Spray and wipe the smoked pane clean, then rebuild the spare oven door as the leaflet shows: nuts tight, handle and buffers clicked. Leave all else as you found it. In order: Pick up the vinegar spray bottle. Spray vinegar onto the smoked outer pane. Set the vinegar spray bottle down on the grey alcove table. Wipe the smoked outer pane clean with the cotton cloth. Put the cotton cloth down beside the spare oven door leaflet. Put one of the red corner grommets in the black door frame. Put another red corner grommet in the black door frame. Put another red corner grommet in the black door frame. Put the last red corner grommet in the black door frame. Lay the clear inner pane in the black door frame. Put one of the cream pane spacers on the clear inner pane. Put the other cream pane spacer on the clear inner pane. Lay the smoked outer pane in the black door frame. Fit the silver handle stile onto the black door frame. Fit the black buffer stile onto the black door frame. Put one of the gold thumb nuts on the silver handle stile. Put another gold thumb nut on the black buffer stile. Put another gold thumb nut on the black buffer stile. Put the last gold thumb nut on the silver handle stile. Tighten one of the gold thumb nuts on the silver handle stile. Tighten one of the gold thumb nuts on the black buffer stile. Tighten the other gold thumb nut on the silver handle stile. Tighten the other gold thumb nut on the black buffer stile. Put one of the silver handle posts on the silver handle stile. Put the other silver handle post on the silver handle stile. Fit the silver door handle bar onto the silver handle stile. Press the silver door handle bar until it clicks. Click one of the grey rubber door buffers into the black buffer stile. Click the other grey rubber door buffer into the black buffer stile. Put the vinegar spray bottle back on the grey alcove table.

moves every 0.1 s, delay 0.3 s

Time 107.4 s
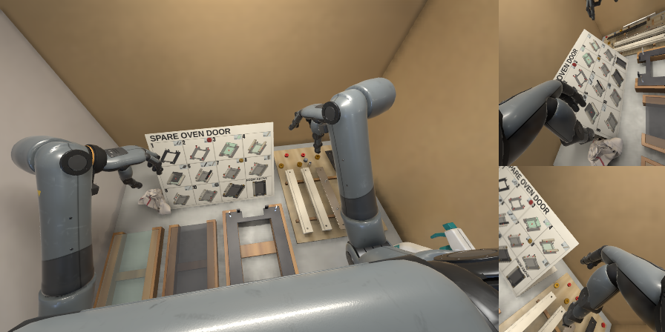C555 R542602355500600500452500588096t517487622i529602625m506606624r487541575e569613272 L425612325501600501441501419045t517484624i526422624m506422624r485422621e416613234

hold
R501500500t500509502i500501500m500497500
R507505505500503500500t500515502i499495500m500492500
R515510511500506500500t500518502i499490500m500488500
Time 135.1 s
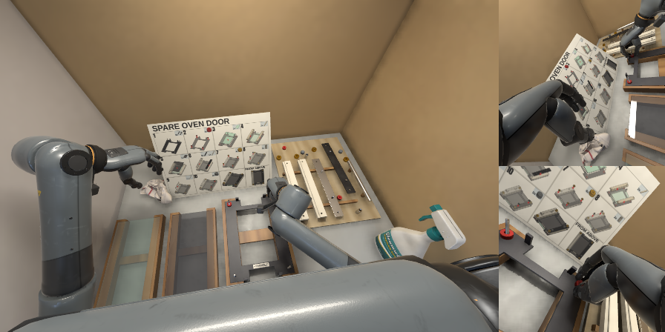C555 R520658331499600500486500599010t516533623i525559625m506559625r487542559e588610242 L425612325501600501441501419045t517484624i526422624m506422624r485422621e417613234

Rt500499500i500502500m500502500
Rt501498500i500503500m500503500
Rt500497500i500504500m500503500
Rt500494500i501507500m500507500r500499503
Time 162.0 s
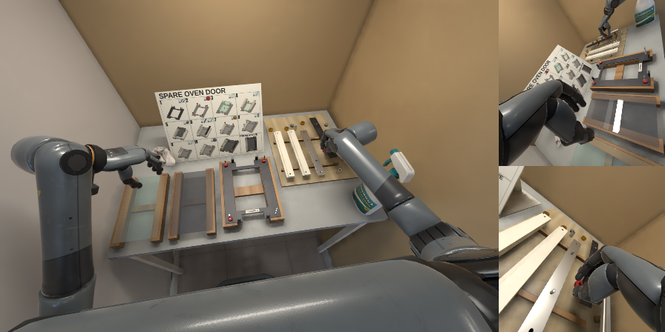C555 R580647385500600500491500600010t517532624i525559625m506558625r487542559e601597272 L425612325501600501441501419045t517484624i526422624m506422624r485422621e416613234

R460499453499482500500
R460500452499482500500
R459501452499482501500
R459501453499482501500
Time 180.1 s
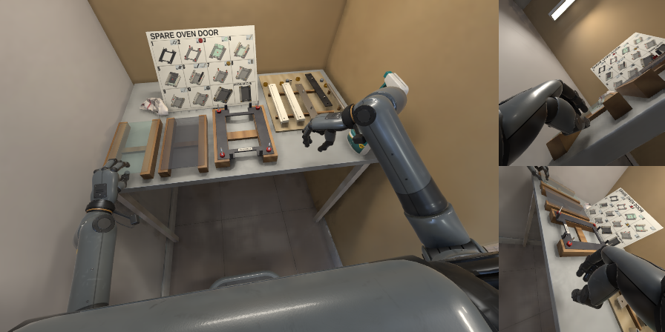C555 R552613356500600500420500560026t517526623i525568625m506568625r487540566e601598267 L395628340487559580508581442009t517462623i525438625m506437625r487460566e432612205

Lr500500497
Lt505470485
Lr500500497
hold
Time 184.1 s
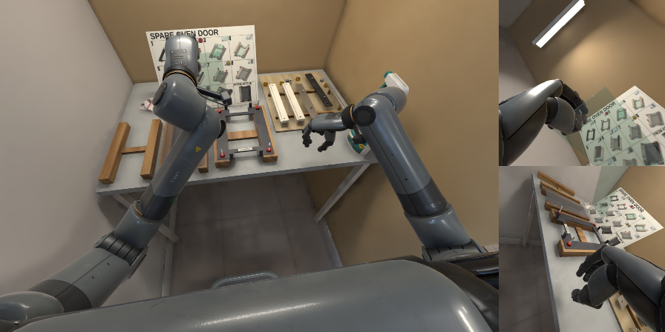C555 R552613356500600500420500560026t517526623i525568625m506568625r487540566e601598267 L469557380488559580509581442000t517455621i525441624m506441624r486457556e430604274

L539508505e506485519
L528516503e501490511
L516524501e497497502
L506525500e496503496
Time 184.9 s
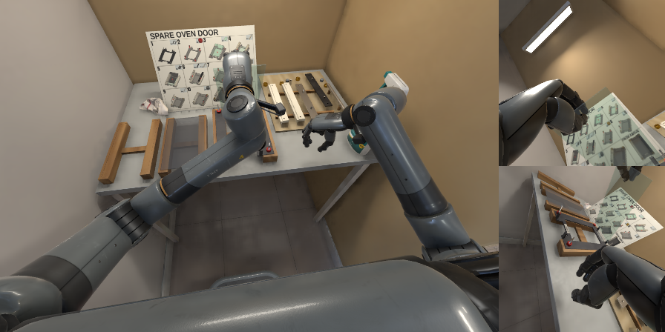C555 R552613356500600500420500560026t517526623i525568625m506568625r487540566e601598267 L493569384488559580509581442000t517455621i525441624m506441624r486457556e432597284

hold
L500498499501500500500
L500498499
L500499499
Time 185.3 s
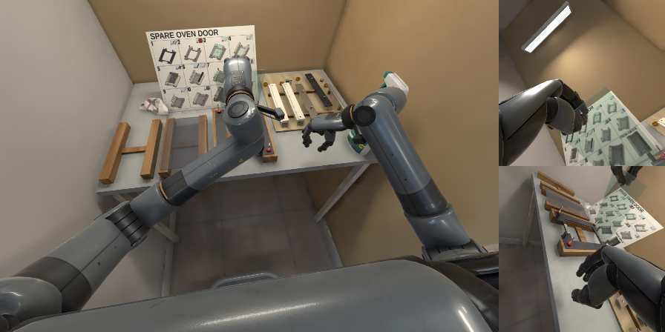C555 R552613356500600500420500560026t517526623i525568625m506568625r487540566e601598267 L493570383488559580508581442000t517455621i525441624m506441624r486457556e432597283

L499503501t505479490i498519491m500517489
L499507503
L499509505
L499508506
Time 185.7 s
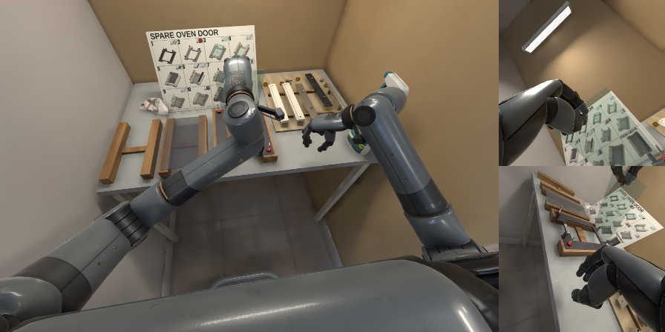C555 R552613356500600500420500560026t517526623i525568625m506568625r487540566e601598267 L493571384488559580509581442000t517455621i525441624m506441624r486457556e432598283

L498504507501499500500
L498501509
L499499510
L499500509
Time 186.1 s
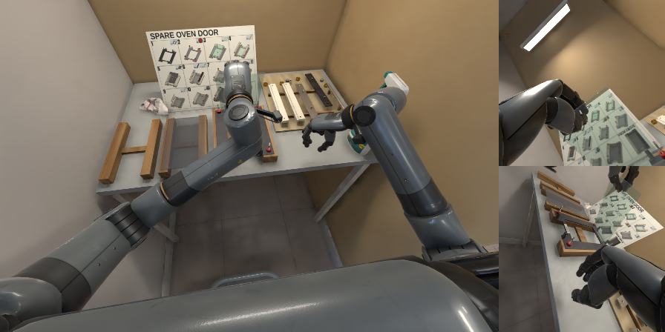C555 R552613356500600500420500560026t517526623i525568625m506568625r487540566e601598266 L492575387487559580509581442000t517455621i525441624m506441624r486457556e432598283

L500503502
L501506495t505480491i498520491
L502510486
L502516480
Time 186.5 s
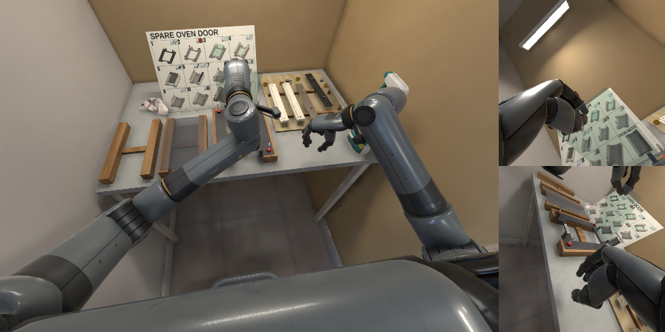C555 R552613356500600500420500560026t517526623i525568625m506568625r487540566e601598266 L492576390487559580509581442000t517455621i525441624m506441624r486457556e433597284

L503521476e492511485
L503526472500500500500
L503530472
L503533474
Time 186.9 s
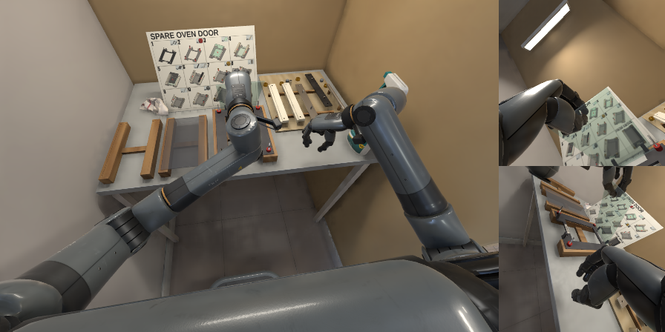C555 R552613356500600500420500560026t517526623i525568625m506568625r487540566e601598267 L493581382488558581509582443000t517456621i524442624m506442623r486457556e431601280

L503534477t506477489i499518491
L503536479
L502538482e494507486
L502538485t505474488i499516492m500513492e495505488
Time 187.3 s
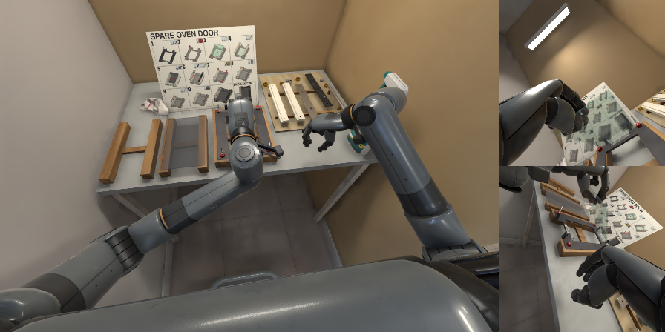C555 R552613356500600500420500560026t517526623i525568625m506568625r487540566e601598267 L494595370488558581509582443000t517458622i524444624m506443622r486457556e428606270

L501534488500500500500e497504489
L501527491t505472486i499515493m500512493e498503491
L500516494
L500506498498500499500
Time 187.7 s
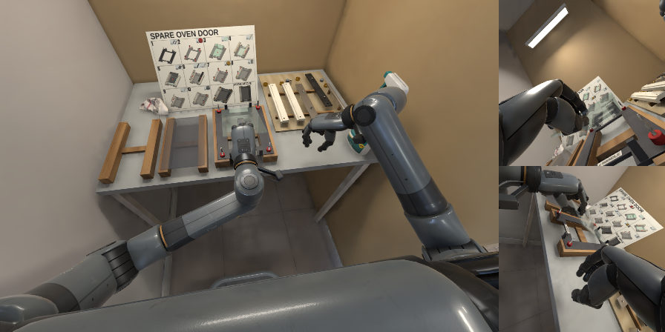C555 R552613356500600500420500560026t517526623i525568625m506568625r487540566e601598267 L496610363488557581509582443000t517460623i524445623m506444621r486457556e426609264

hold
hold
L500500500498500500500
hold
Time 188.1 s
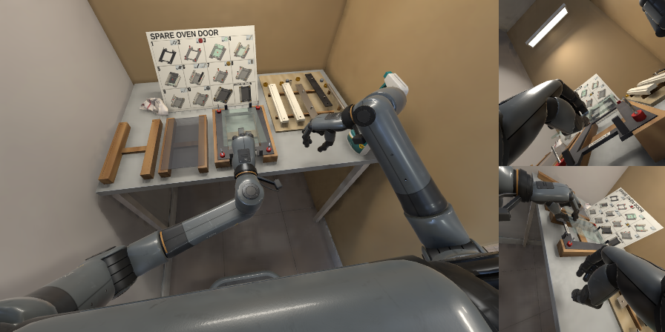C555 R552613356500600500420500560026t517526623i525568625m506568625r487540566e601598267 L496614362488557581509582443000t517461623i524445623m506443621r486457556e426609263

L500500499498500499500
hold
L500501500t505473488i499513494m500511495
L500507500t504480492i499509496m500507497
L500513499t503484494i500507497m500505498
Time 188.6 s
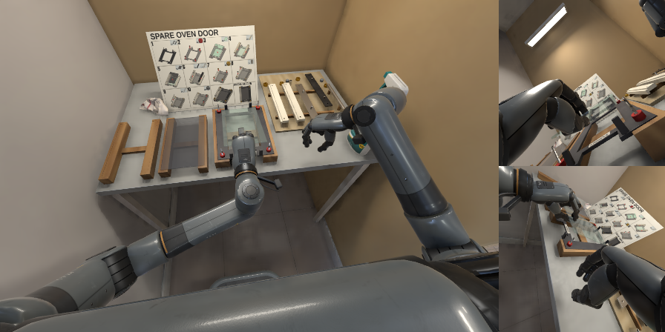C555 R552613356500600500420500560026t517526623i525568625m506568625r487540566e601598267 L496614362488558581509582443000t517461623i524445623m506443621r486457556e426610263

L500517499t502487495i500506498m500504499
L500517500500500500500t502488496i500505499m500503500
L501513500t501489496i500503499m500502500
L500509500t501490497m500502500
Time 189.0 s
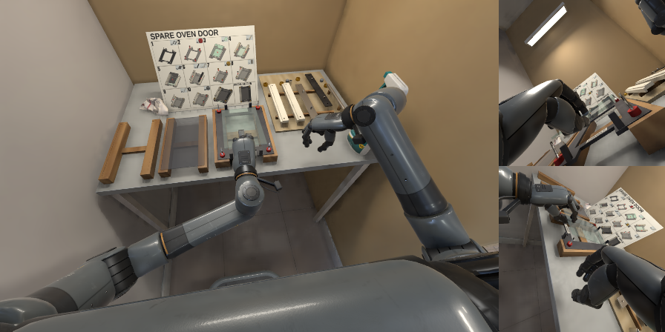C555 R552613356500600500420500560026t517526623i525568625m506568625r487540566e601598267 L496618362488558581509582443002t517462623i524444623m506443621r486457556e426610262

L500508500t501490497i500502499m500501500
L500509500t501492497
L500511500t501493498m500503499
L500513500t501495499
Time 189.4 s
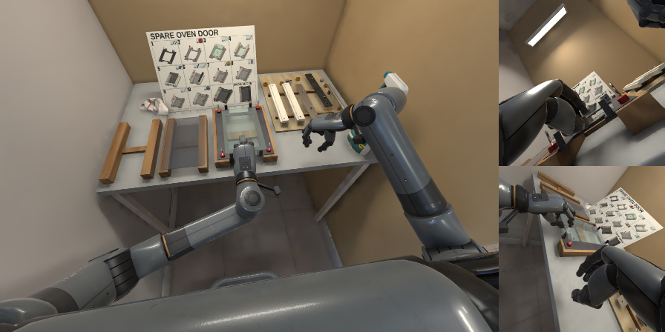C555 R552613356500600500420500560026t517526623i525568625m506568625r487540566e601598267 L496623361488556582509583444003t517462623i524443623m506441622r486457556e427610262

Lt500497500
Lt500496499i500504500m500504500
hold
L499511502
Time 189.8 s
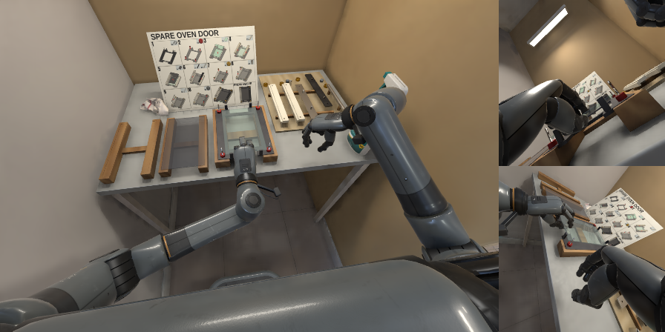C555 R552613356500600500420500560026t517526623i525568625m506568625r487540566e601598267 L496624361488555583509583446003t517457622i525440624m506437623r486457556e427610263

L499510502
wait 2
L498510502
hold
L500510503
L501510503
hold
L499510503
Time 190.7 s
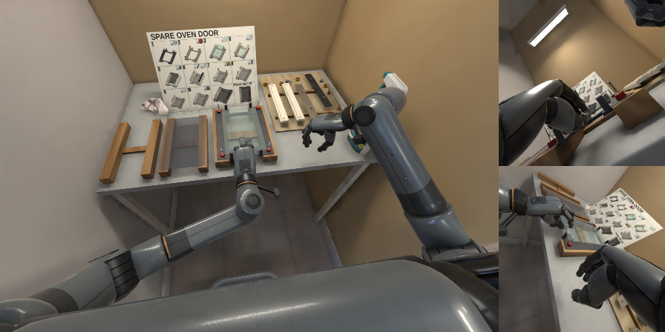C555 R552613356500600500420500560026t517526623i525568625m506568625r487540566e601598267 L496624361488555583509583446003t517456622i525437625m506436625r486457556e427610263

hold
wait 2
L499504502t500499499m500506498
L499500501
L499500499t500499500i500505499m500504499r500501501
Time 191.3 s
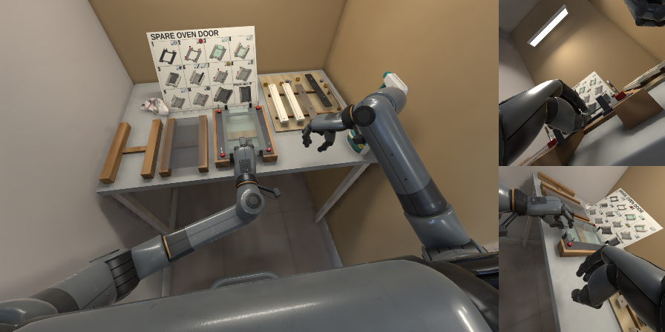C555 R552613356500600500420500560026t517526623i525568625m506568625r487540566e601598267 L496624361488555583509583446003t517456622i525437625m506436625r486457556e427610263

L500501496i500503499m500502499
L500503495r500501502
L500504497t500496499m500501500
L500504498
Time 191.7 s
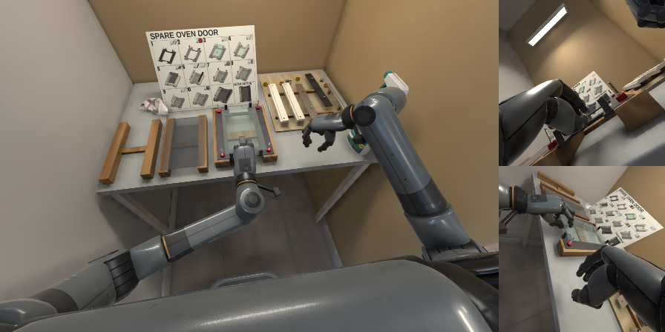C555 R552613356500600500420500560026t517526623i525568625m506568625r487540566e601598267 L496623360488557582509582444005t517460623i525439625m506438624r486457556e427611261

L501503498r500500501
L501504498
L500504498m500501500
L500503499t501495498e499499503
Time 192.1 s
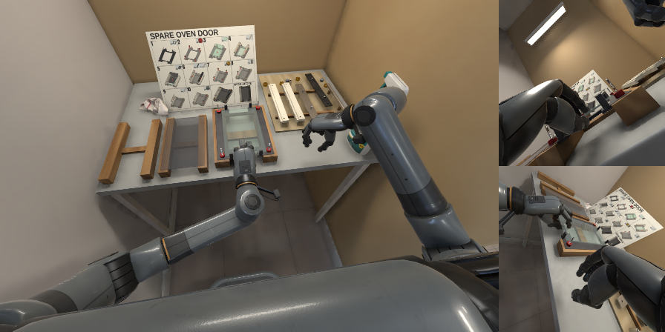C555 R552613356500600500420500560026t517526623i525568625m506568625r487540566e601598266 L496625359488557581509582443007t517462624i525439625m506438624r487458558e427611260

Li500503499
hold
hold
Lt500496499i500502500
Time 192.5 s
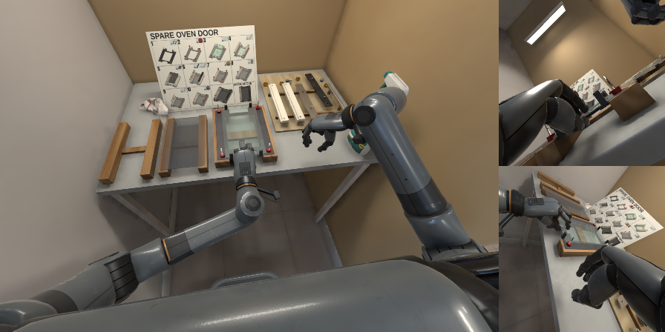C555 R552613356500600500420500560026t517526623i525568625m506568625r487540566e601598267 L496627359488557581509582443008t517462623i525438625m506437625r487458559e427610261

Lt500499500i500501500m500501500
Lt500501500i500499500m500499500
Lt500501500m500498500
Lt500502500i500498500m500497500
Lt500503500i500498500m500497500
Lt500504500i500496500m500497500
Lt500506500i500498500m500499500r500501502
Li500500499m500501500r500501504
Lt500504500i500501500m500502500r500501505
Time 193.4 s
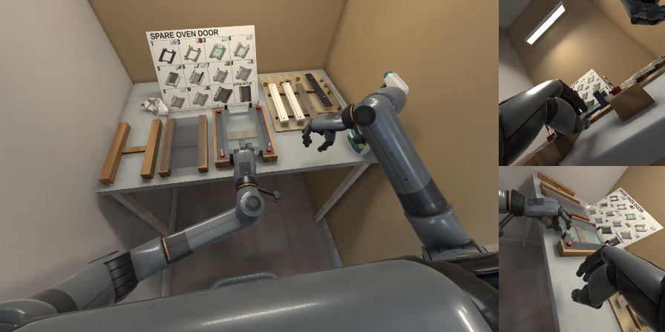C555 R552613356500600500420500560026t517526623i525568625m506568625r487540566e601598267 L496627359488558581509582443014t517465623i525435625m506434625r487458559e427611261

Li500501500r500501505
Lr500501504
L500500498
L501499488
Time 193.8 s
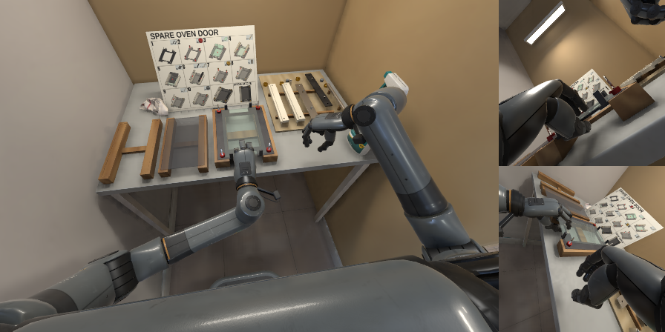C555 R552613356500600500420500560026t517526623i525568625m506568625r487540566e601598267 L496627359488558581509582443020t517471623i525434625m506434625r487459563e427611261

L503496476r500500501
L502484466501500500500
L499471462500499500500
L489460470496499499500e485500483
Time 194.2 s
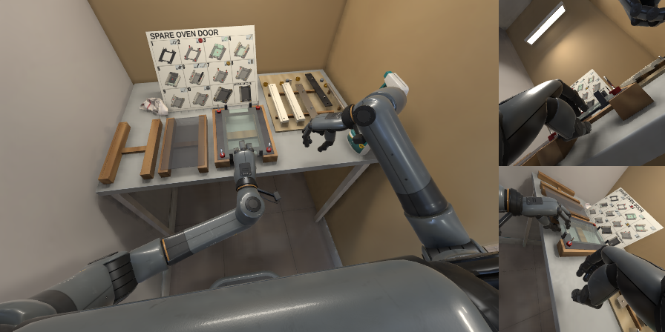C555 R552613356500600500420500560026t517526623i525568625m506568625r487540566e601598267 L497626356488558581509582443020t517471623i525435625m506435625r487460566e426611258

L476453483491500498500e481497488
L461453499484500498500e480495491
L451457509479499497500e483493498
L447460513477499497500e486492507
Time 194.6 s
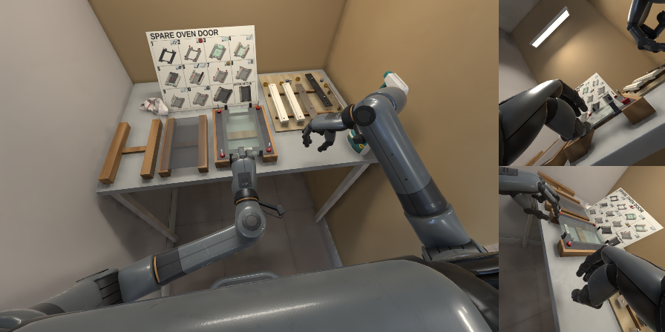C555 R552613356500600500420500560026t517526623i525568625m506568625r487540566e601598267 L494612342488561578510579440020t517471623i525435625m506435625r487460567e419612251

L445464514476500497500e489491514
L443476515475500497500e490490517
L440488515474500497500e490488518
L439498516473500497500e490487519
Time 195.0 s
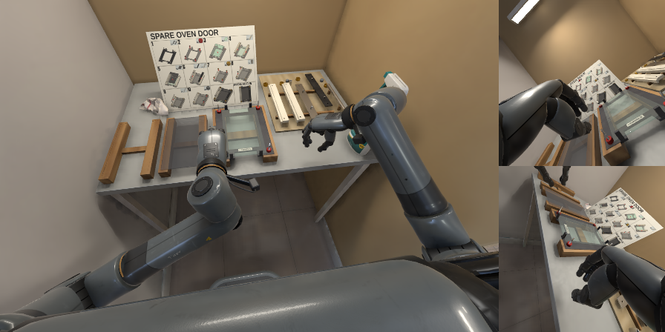C555 R552613356500600500420500560026t517526623i525568625m506568625r487540566e601598267 L472595345492583555513556418020t517471623i525435625m506435625r487460567e412608252

L441505516474500497500
L453506512480499497500
L468504508486499498500
L484502504493500499500
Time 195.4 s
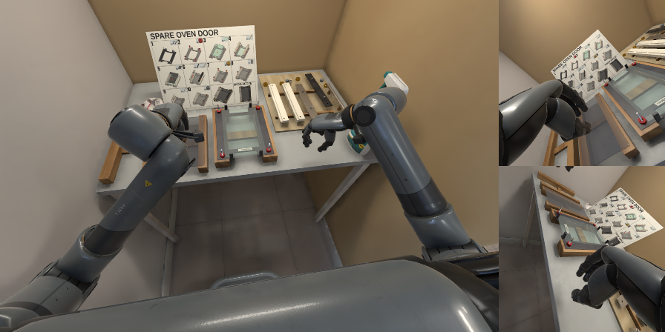C555 R552613356500600500420500560026t517526623i525568625m506568625r487540566e601598267 L446592350497598518514518403020t517471623i525435625m506435625r487460567e408603260

hold
hold
hold
hold
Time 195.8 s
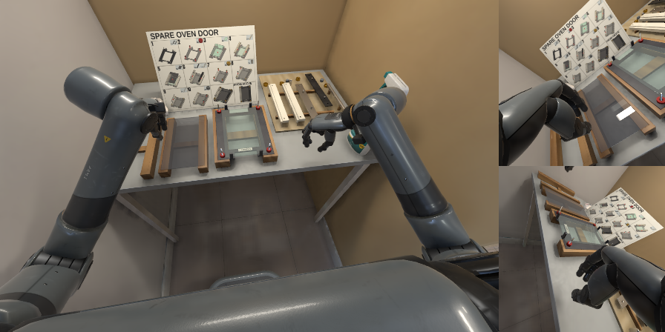C555 R552613356500600500420500560026t517526623i525568625m506568625r487540566e601598267 L434593352501600500515500401020t517471623i525435625m506435625r487460567e407600263

hold
R500496500e500497500 L500496500e499496501
R500490500e500491500 L500490500e499489501
R500483500e500484500 L500483499e500483500
R500478499e500480500 L500478499e500479501
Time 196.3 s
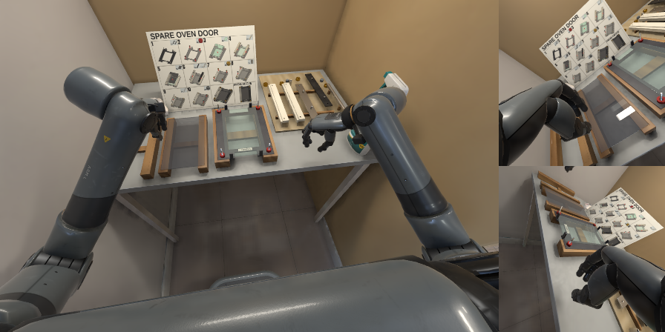C555 R552613356500600500420500560026t517526623i525568625m506568625r487540566e601598267 L434593352500600501515501401020t517471623i525435625m506435625r487460567e407600263

R500473499e501478502 L500474500e500477504
R500476500e501479502 L500476500e500479503
R500480500e500480500 L500480500e501480501
R500481500e500480499 L500481500e501480500
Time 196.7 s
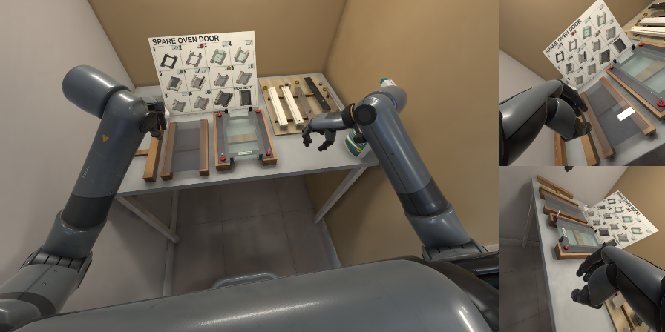C555 R552612356500600500420500560026t517526623i525568625m506568625r487540566e601597267 L434592352500600501515501401020t517471623i525435625m506435625r487460567e406599264

R500480500e500480500 L500480500e500480500
R499481500e500481500 L500480499e500480500
R499481500e500481500 L500481500e500480500
R500481500e500481499 L500481500e500480500
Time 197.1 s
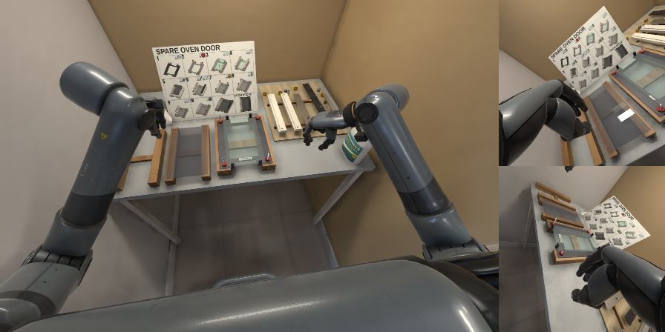C555 R552611356500600500420500560026t517526623i525568625m506568625r487540566e602597267 L434592352500600501515501401020t517471623i525435625m506435625r487460567e407599264

R500481500e500480499 L500481500e500480500
R500481499e500480499 L500480500e500480500
R500482499e500480499 L500482500e500480499
R500486500e499482498 L500486499e500482497
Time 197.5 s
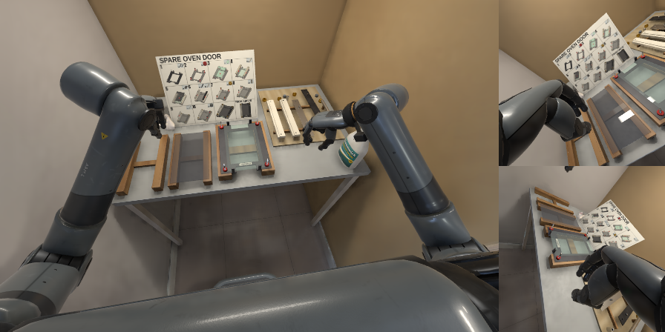C555 R552611356500600500420500560026t517526623i525568625m506568625r487540566e601597267 L434592352500600501515501401020t517471623i525435625m506435625r487460567e406599264

R500492500e499489498 L500493499e500489497
L500498500
hold
hold
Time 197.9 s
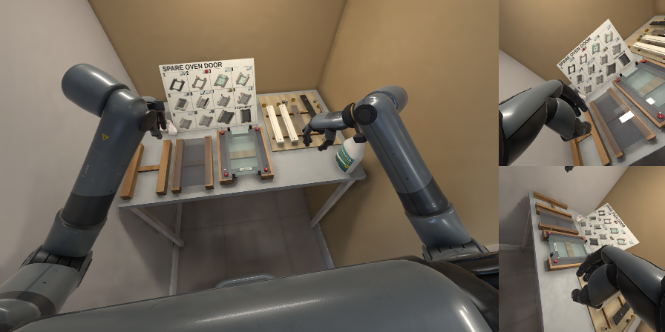C555 R552613356500600500420500560026t517526623i525568625m506568625r487540566e601598267 L434593352500600501515501401020t517471623i525435625m506435625r487460567e406600263

hold
hold
B504500500
B514500500
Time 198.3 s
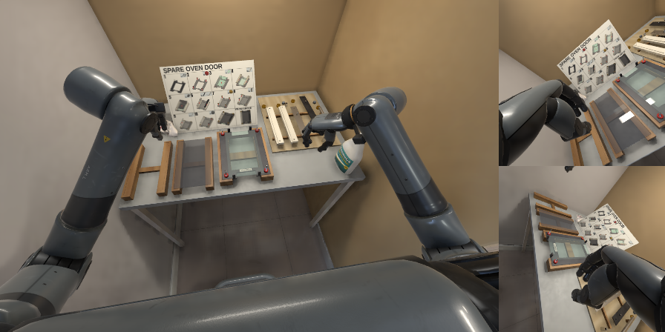C555 R552613356500600500420500560026t517526623i525568625m506568625r487540566e601598267 L434593352500600501515501401020t517471623i525435625m506435625r487460567e406600263

R500501502 B528500500
B541500500
B550500500
B557500500
